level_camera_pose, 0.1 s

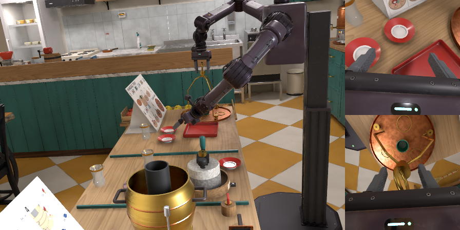R 146 371 1986, 0 100 0, -89 0 46, 64. L 1 582 1665, -53 62 58, 74 -1 67, 110. Base. Camera 651, -3 30 95, 100 10 0
R537593746500600500411500546064 L500646666447562558574499567110 B500500500

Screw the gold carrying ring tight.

R537593747500600500401500516025
